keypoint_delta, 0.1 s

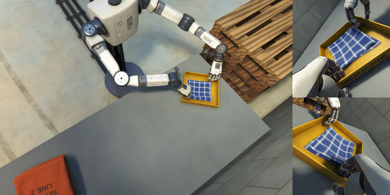R 292 1177 558, 0 100 0, 99 0 -17, 29, tips 16 25 125, 21 68 125, 4 68 125, -12 69 122, -27 70 109. L 510 1178 704, 0 100 0, 17 0 99, 29, tips 15 -25 125, 21 -69 125, 4 -68 125, -13 -69 122, -28 -71 110. Base. Camera 2006, 2 91 40, 100 -2 0

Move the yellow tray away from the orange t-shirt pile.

R500499500t500500500i500501500m500500501r500500499l500500500 L500498500499501495501501504t500499500i500500500m500500500r500500500l499500500
